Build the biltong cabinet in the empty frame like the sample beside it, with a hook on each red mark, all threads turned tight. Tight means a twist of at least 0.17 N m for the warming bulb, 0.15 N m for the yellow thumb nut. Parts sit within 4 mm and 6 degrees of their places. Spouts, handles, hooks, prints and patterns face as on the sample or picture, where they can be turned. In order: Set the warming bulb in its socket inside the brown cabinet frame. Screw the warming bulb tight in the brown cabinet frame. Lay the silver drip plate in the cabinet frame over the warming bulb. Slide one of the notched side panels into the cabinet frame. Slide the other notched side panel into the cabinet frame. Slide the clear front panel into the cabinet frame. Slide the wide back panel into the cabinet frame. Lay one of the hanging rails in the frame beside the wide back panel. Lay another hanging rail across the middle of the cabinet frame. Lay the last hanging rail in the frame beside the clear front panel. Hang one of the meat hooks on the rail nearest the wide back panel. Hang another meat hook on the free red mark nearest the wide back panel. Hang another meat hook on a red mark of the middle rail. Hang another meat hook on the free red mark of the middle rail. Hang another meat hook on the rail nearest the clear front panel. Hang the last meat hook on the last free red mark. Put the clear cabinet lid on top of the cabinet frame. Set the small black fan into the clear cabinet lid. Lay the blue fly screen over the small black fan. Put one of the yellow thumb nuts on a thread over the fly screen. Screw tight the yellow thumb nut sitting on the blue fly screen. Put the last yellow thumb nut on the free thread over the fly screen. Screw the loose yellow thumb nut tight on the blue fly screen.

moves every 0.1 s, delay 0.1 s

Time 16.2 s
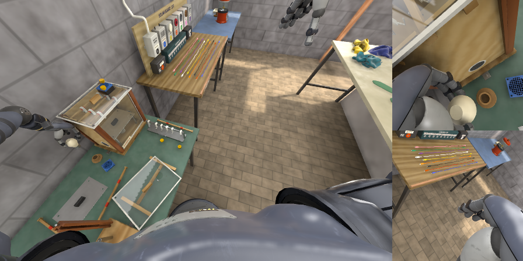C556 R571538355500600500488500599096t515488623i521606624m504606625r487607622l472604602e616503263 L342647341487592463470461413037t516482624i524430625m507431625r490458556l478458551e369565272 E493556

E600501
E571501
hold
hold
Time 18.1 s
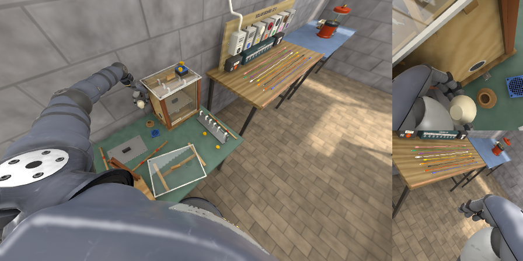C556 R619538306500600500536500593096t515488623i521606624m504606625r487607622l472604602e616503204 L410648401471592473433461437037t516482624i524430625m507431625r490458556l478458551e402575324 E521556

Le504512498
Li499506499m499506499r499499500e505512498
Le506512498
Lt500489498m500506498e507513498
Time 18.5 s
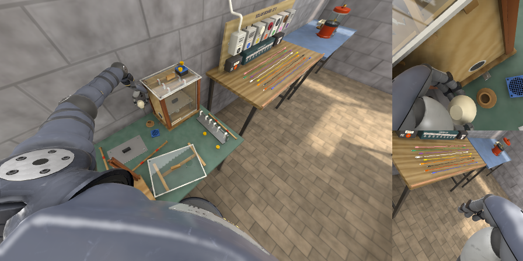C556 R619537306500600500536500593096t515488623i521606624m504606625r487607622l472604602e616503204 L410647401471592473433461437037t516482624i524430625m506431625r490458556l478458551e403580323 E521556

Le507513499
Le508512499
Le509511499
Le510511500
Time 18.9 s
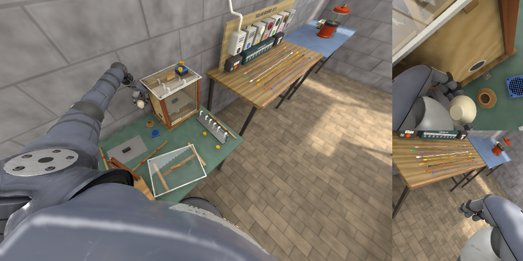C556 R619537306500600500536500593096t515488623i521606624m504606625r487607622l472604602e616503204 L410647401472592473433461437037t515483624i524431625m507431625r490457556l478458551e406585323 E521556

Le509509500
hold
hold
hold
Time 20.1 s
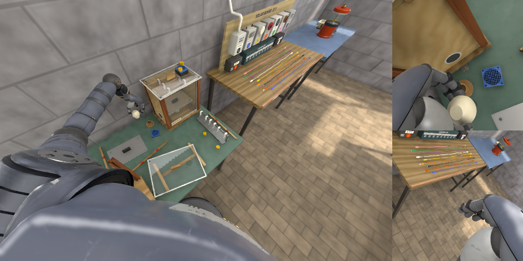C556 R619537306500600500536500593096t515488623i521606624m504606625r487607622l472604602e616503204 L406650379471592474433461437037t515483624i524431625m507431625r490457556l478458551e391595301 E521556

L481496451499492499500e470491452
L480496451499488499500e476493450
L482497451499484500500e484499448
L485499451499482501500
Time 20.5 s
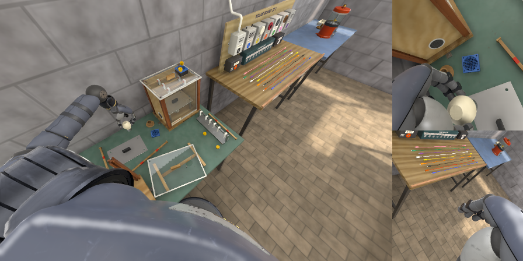C556 R619538306500600500536500593096t515488623i521606624m504606625r487607622l472604602e616503204 L399648358475592471440462430037t515483624i524431625m507431625r490457556l478458551e378593280 E521556

L488501452499482500500
L491503454499482500500
L494504456499482501500
L495504457499482501500
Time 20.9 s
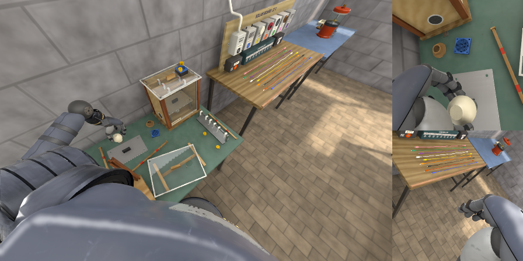C556 R619538306500600500536500593096t515488623i521606624m504606625r487607622l472604602e616503204 L394648337484592465460462417037t515483624i524431625m507431625r490457556l478458551e376596257 E521556

L497504459499481500500
L499505460499481500500
L501506461499482500500
L501507461500482500500
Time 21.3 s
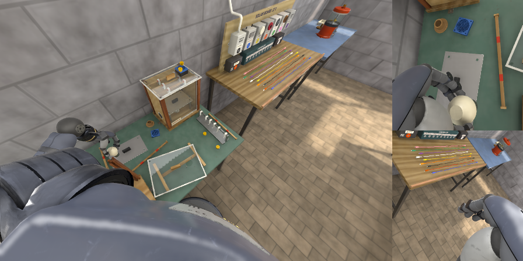C556 R619538306500600500536500593096t515488623i521606624m504606625r487607622l472604602e616503204 L393650319494592462485461409037t515483624i524431625m507431625r490457556l478458551e382599237 E521556

L502507461500482500500
L502507460499482500500
L503507460499482500500e536505461
L503508460500482500500e541505461
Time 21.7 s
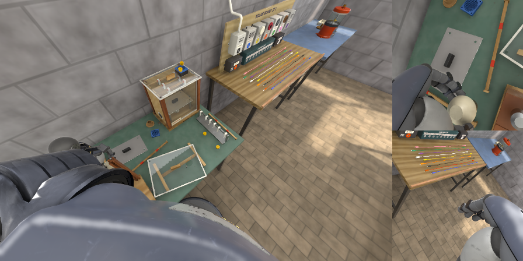C556 R619538306500600500536500593096t515488623i521606624m504606625r487607622l472604602e616503204 L393653302504592461510461408037t515483624i524431625m507431625r490457556l478458551e392600219 E521556

L504510458500482500500
L505511457499482500500
L506512455499482500500
L507515454500482500500e535475464
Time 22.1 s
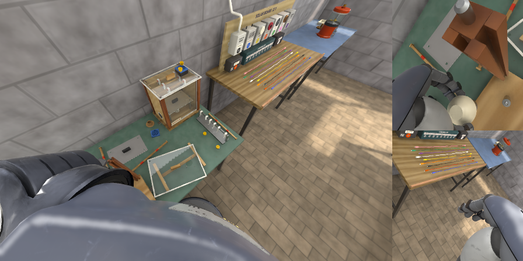C556 R619537306500600500536500593096t515488623i521606624m504606625r487607622l472604602e616503204 L395657284515592464535461415037t515483624i524431625m507431625r490457556l478458551e410600202 E521556

L509519455500484500500e523463466
L510523457500485500500e522468474
L509526466500488500500e525484484
L508526477500491500500e520496492
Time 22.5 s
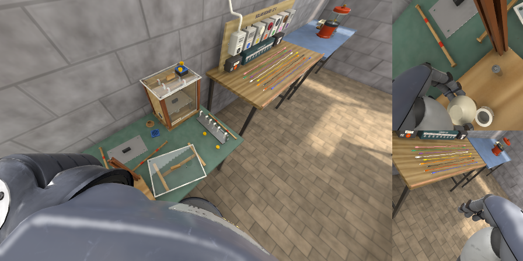C556 R619538306500600500536500593096t515488623i521606624m504606625r487607622l472604602e616503204 L399665265523592469555461426037t515483624i524431625m507431625r490457556l478458551e423588188 E521556

L505522487e508500498
L502517494499499500500e499501501
L500509499e496501502
hold
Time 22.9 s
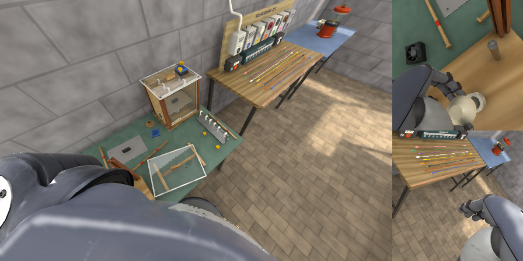C556 R619537306500600500536500593096t515488623i521606624m504606625r487607622l472604602e616503204 L401674258526592470561461431037t515483624i524431625m507431625r490457556l478458551e428587186 E521556

hold
hold
L500500500
L500502500501500501500
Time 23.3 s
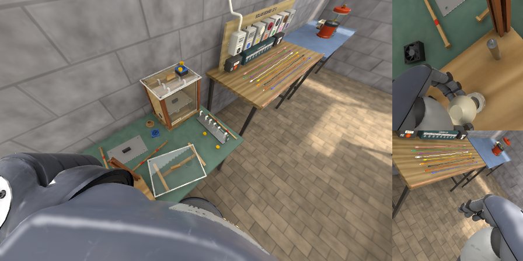C556 R619538306500600500536500593096t515488623i521606624m504606625r487607622l472604602e616503204 L402675258526592470560461431037t515483624i524431625m507431625r490457556l478458551e427587187 E521556

L500503501502500502500e503500499
L501504501e500499499
L500505501e497499499
L500506500e496500501
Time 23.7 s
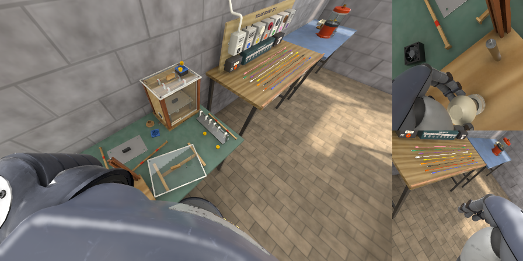C556 R619537306500600500536500593096t515488623i521606624m504606625r487607622l472604602e616503204 L402677259524593472561463430037t515483624i524431625m507431625r490457556l478458551e428587187 E521556

L500506500e496500501
L500506500e496500501
L499505500e496500500
L500505500e495500501
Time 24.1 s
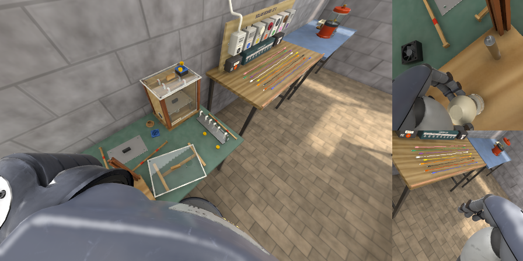C556 R619538306500600500536500593096t515488623i521606624m504606625r487607622l472604602e616503204 L402680259524593472561463430037t515483624i524431625m507431625r490457556l478458551e426587187 E521556

L500505500e496500501
Le498500501
hold
hold
L501502500500507500500t501485498i499506498m499507498e499500500
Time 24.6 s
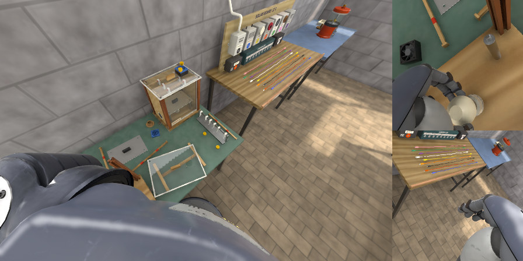C556 R619538306500600500536500593096t515488623i521606624m504606625r487607622l472604602e616503204 L402681259524593472561463430037t515483624i524431625m507432625r490457556l478458551e425587188 E521556

L501502501500517500500t502477495i499510497m499511496e498500500
L502501501500530500500t502476495i499510497e496500501
L503501501500540500500t502475495i499511497m500511496e494501502
L504501501500546500500e491501503
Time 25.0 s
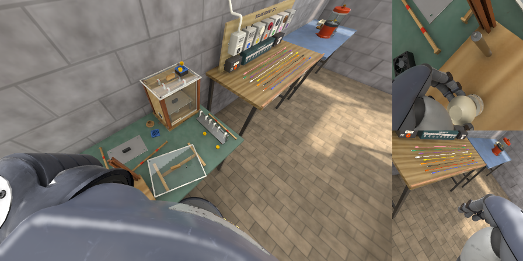C556 R619538306500600500536500593096t515488623i521606624m504606625r487607622l472604602e616503204 L402681259516593467543463417036t515482624i524432625m506432624r490457556l478458551e423587188 E521556

L504501500500547499500e488500504
L504501499500547499500e487500505
L504502499501547499500e486500505
L504501498501547499500e485500506
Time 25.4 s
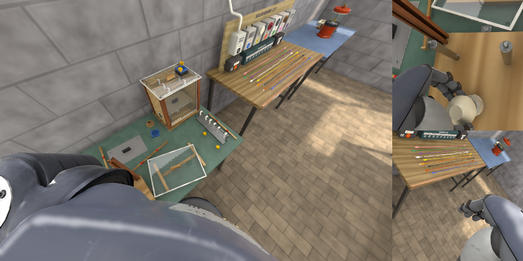C556 R619537306500600500536500593096t515488623i521606624m504606625r487607622l472604602e616503204 L402681259492593464481463409035t515482624i524432625m506432624r490457556l478458551e419587190 E521556

L503501497500547500500e484500507
L503502497500547500500e484500508
L502501496500547499500e485500508
L501501496500547499500e485500508
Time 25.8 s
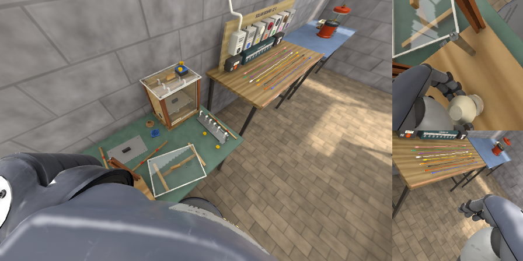C556 R619537306500600500536500593096t515488623i521606624m504606625r487607622l472604602e616503204 L403681259470593477427463442035t515482624i524432625m506432624r490457556l478458551e412587192 E521556

L500502496500546500500e486500508
L500501495500546500500e487500508
L499501495499547500500e488500507
L498501496499547499500e489501507
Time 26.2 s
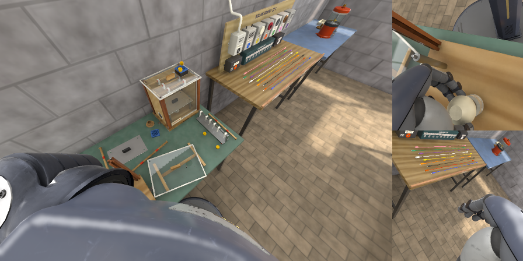C556 R619538306500600500536500593096t515488623i521606624m504606625r487607622l472604602e616503204 L403681258463593502407463502035t515482624i524432625m506432624r490457556l478458551e407587195 E521556

L497501496499546499500e492501506
L496501496500546500500e494500504
L496501497500547500500e496500503
L495501498499547500500e498501502
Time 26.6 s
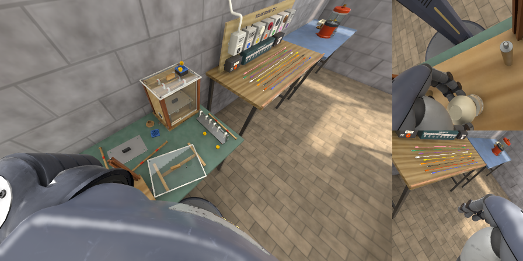C556 R619537306500600500536500593096t515488623i521606624m504606625r487607622l472604602e616503204 L403681257473593525430463561035t515482624i524432625m506432624r490457556l478458551e403587197 E521556

L495502498499543500500e501502500
L496501499500527500500e502501499
L498501500500510500500
hold
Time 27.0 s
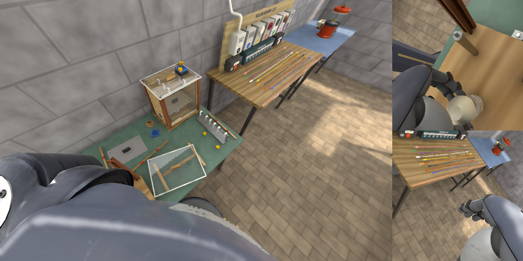C556 R619538306500600500536500593096t515488623i521606624m504606625r487607622l472604602e616503204 L403681257490593536475463589035t515482624i524432625m506432625r490457556l478458551e403587197 E521556

hold
L499500500500500500500
hold
hold
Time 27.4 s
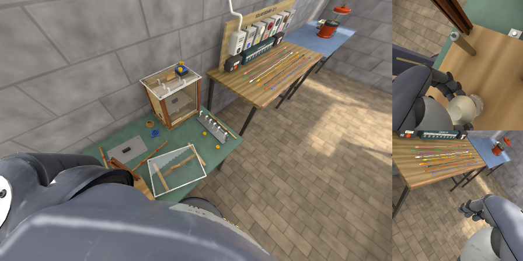C556 R619537306500600500536500593096t515488623i521606624m504606625r487607622l472604602e616503204 L403681257491593536477463590035t515482624i524432625m506432625r490457556l478458551e403587197 E521556

hold
L500500500500500500500
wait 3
Lt502477495
L499501500500499500500t501489498i499505499m500505498
L499501500499496500500t500501500i500499500m500499500
L500501501499488500500t500502500i500498500m500498500e499503502
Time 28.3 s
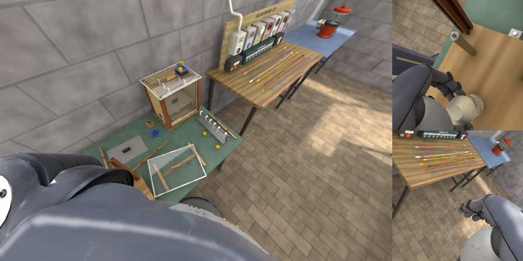C556 R619537306500600500536500593096t515488623i521606624m504606625r487607622l472604602e616503204 L403681257491593536476463590036t515483624i524431625m506432625r490457556l478458551e403586197 E521556

L501501501500478500500t501502500i500497500m500497500e501503501
L502501502500464501500t501503500i500496500m500497500e506504498
L503500503500453500500t500504500i500493500m500492500r500501502l500501502
L503500503500449500500t500502500i500493500r501503504l500501503
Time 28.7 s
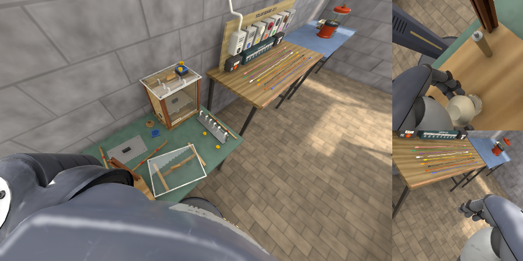C556 R619537306500600500536500593096t515488623i521606624m504606625r487607622l472604602e616503204 L403681257477593529442463572043t515486624i524427625m506428625r490457556l478458551e405588197 E521556

L503500503500448500500t500499500r500502506l501503504e539521493
L502500503500448501500r500501504l501501505e533516495
L501499504500448501500e514502495
L500499505500447501500r500500502l500500503e502494495
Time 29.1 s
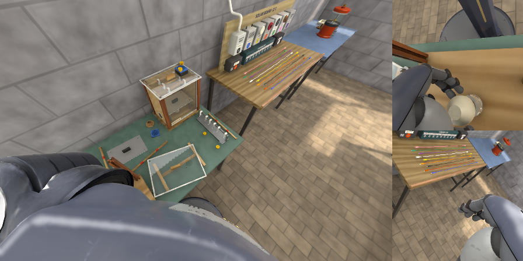C556 R619537306500600500536500593096t515488623i521606624m504606625r487607622l472604602e616503204 L403681258463593504408463511050t515486624i524421625m506422625r490460562l479461556e418595195 E521556

L498500504500447500500r500500502e499490494
L498500503500448500500r500500502l500500502e496487494
L498500503500448501500r500500502e499488493
L497500502500447501500r500500502l501500501e500489493
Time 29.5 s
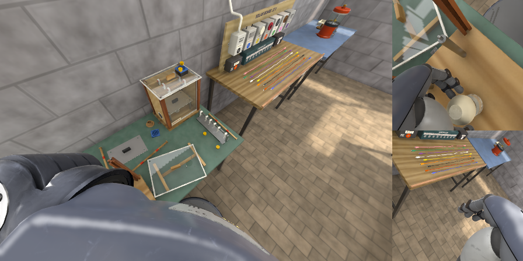C556 R619537306500600500536500593096t515488623i521606624m504606625r487607622l472604602e616503204 L403681259471593476427462443049t515486624i524421625m506422625r490460564l478461559e418592193 E521556

L497500502500447500500e501490493
L496499501500448500500e504492494
L496499501500447500500e511496494
L496500500500447500500e515500495
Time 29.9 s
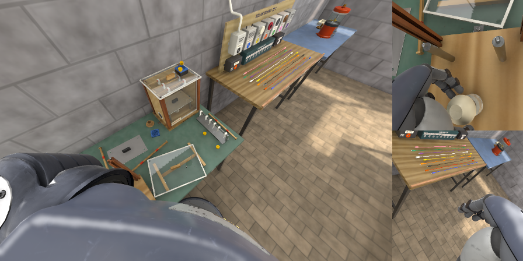C556 R619537306500600500536500593096t515488623i521606624m504606625r487607622l472604602e616503204 L402681259496593462489462408049t515486624i524421625m506422625r490460566l479461560e418588190 E521556

L497500499500447500500e516502496
L497500498499447500500e515504497
L497500498499447500500e513504498
L497500498500447501500e510504500
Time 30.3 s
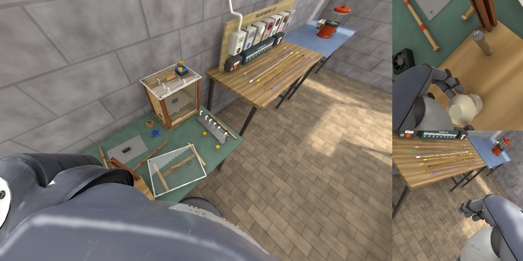C556 R619537306500600500536500593096t515488623i521606624m504606625r487607622l472604602e616502204 L402681258524592470557461428049t515486624i524421625m506422625r490460566l479461560e424588188 E521556

L498500497500447500500e506503500
L499500496500447500500e500502501
L499499496500447500500e495502503
L499499496500447500500e491502504
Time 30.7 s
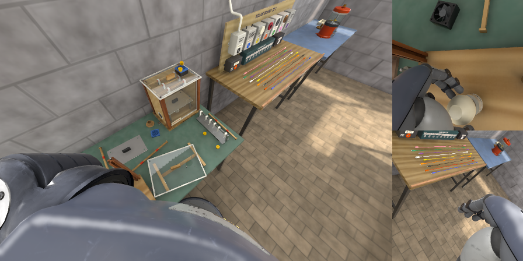C556 R619537306500600500536500593096t515488623i521606624m504606625r487607622l472604602e616503204 L402681258538592496592462489049t515486624i524421625m506422625r490460566l479461560e427589188 E521556

L501500497500447500500e487502505
L502500497500447500500e484502506
L502500497500449499500e482501506
L502500497500458499500e484500506
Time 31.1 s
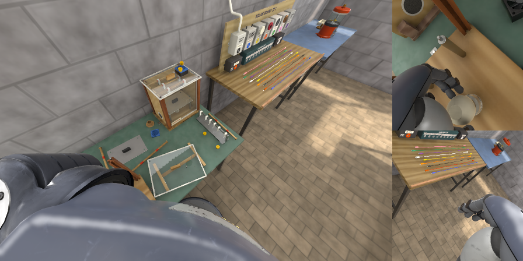C556 R619537306500600500536500593096t515488623i521606624m504606625r487607622l472604602e616502204 L402681258530592524572461557049t515486624i524421625m506422625r490460566l479461560e423590190 E521556

L501500498500470500500e488499505
L501500499500484500500
hold
hold
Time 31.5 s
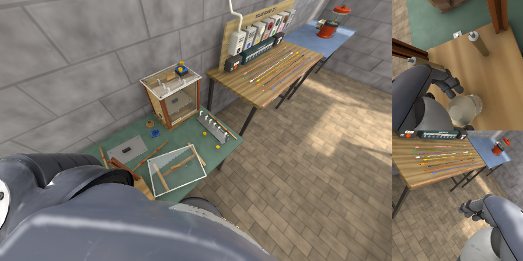C556 R619537306500600500536500593096t515488623i521606624m504606625r487607622l472604602e616503204 L402681257519592534546461580049t515486624i524421625m506422625r490460566l479461560e418590191 E521556

L499500500500500500500
Lt500496500i500504500m500503500
Lt500495500i500505500m500504500
Lt500495500
Lt500501500i500504500m500504500
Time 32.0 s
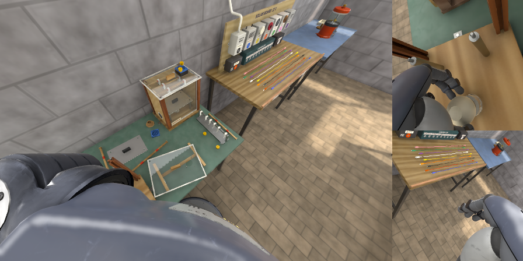C556 R619538306500600500536500593096t515488623i521606624m504606625r487607622l472604602e616503204 L402681257519592534546461580045t515484624i524424625m506424625r490460566l479461560e418590191 E521556

L500500500t500501500i500504500m500504500
Li500504501m500504501
L500500500i500504500m500504500
Li500505500m500504500
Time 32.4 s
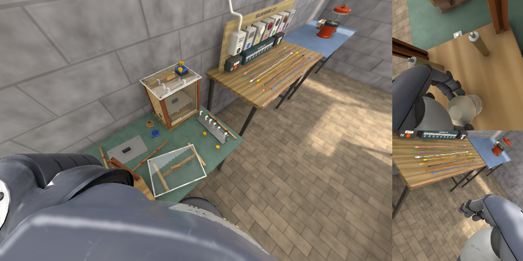C556 R619538306500600500536500593096t515488623i521606624m504606625r487607622l472604602e616503204 L402681257519592534546461580040t515484624i524429626m506429625r490460566l479461560e418590191 E521556

Lt500498500i500502500m500501500
Lt501489499i499505499m500504499r500500499l500500499
Lt501480496i498509497m500508497r500500497l500500497
Lt502476495i498512497m500511496
L500500500500501500500i498512497r500500497
L500500500500508500500t502477495i498514497m500512496r500500497l501499498
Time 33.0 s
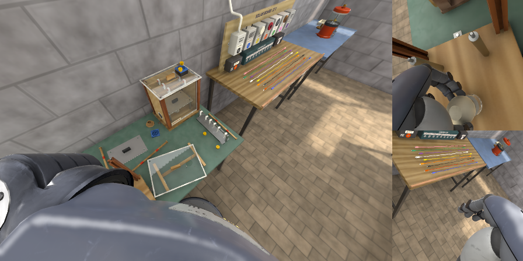C556 R619538306500600500536500593096t515488623i521606624m504606625r487607622l472604602e616503204 L402681257519592534546461580036t515481624i524431625m506431625r490460563l479461557e418590191 E521556

L499500501500517500500l501499498
L498500502500530500500r500500497l501499498e495493498
L498500503500542499500t501476494l500500498e508497495
L498500503500548499500r500499497l500500498e515499494
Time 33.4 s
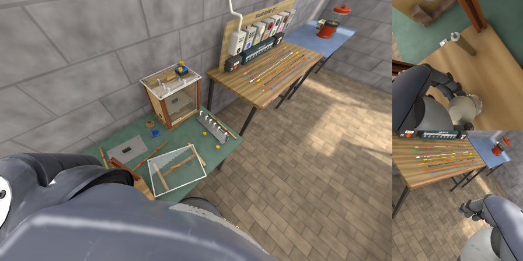C556 R619537306500600500536500593096t515488623i521606624m504606625r487607622l472604602e616503204 L402681258530592525570461560035t515482624i524432626m506431625r490460560l479460555e416588191 E521556

L499500504500549500500e515500494
L499500504500548500500r500499498l500499498e513500495
L500500504501548500500e511499496
L501500503501549500500e508499497
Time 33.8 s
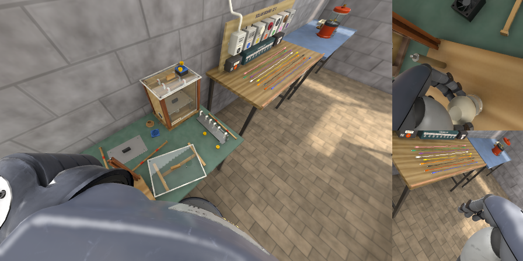C556 R619537306500600500536500593096t515488623i521606624m504606625r487607622l472604602e616503204 L401681258539592499592461499035t515482624i524432626m506431625r490459557l478459552e421588189 E521556

L501500503500549500500r500499499l500499499e504499498
L502500503500549500500e500499500
L502500502500546500500e498499500
L501500501500529500500t500476494r499499499e498500500
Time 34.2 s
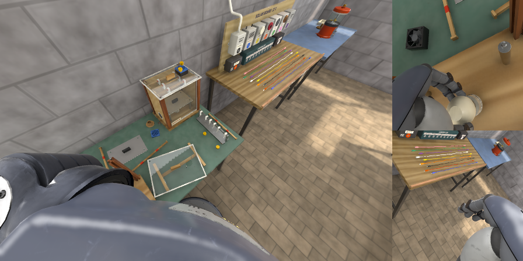C556 R619537306500600500536500593096t515488623i521606624m504606625r487607622l472604602e616503204 L402681259529592474568461438035t515482624i524432626m506431625r490458556l478458551e423588188 E521556

hold
hold
hold
L500500500500507500500e498499501
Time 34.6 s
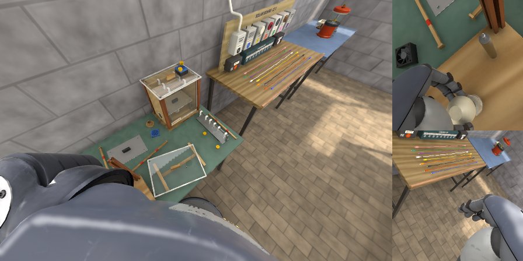C556 R619537306500600500536500593096t515488623i521606624m504606625r487607622l472604602e616502204 L402681259524592470557461427035t515482624i524432626m506431625r490457556l478458551e423587188 E521556

L500500500500517500500e496499501
L501500501499530499500e494500501
L502500501499538500500e492500502
L502500500500533500500e492499503
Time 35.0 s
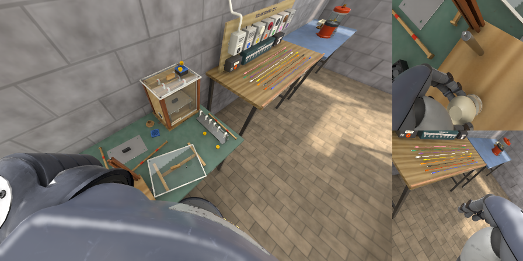C556 R619537306500600500536500593096t515488623i521606624m504606625r487607622l472604602e616503204 L402681259513592463532461414035t515482624i524432626m506431625r490457556l478458551e422588189 E521556

L501500500500523500500e494499502
L500500500500517500500e495500502
L500500500500516500500e495500502
L500500500499516500500e494500502
